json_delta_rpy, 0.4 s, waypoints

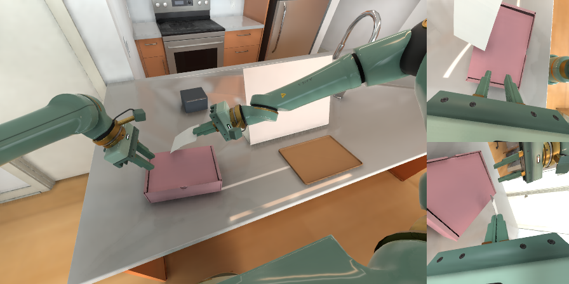R 497 -97 166, 33 82 -46, 16 43 89, 0. L 462 63 126, -5 -42 -91, -99 13 -1, 30. Base. Camera 125 -24 521, 65 -22 -73, -32 -95 0

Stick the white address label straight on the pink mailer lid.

{"right": {"position": {"x": -51.2, "y": 25.1, "z": -12.0}, "rotation": {"roll": 0.0, "pitch": 0.6, "yaw": 14.2}}, "left": {"position": {"x": 0.0, "y": -0.7, "z": -0.3}, "rotation": {"roll": 0.0, "pitch": -0.1, "yaw": 0.1}}, "base": {"forward": -0.1, "left": -0.1, "turn_left": 0.0}}
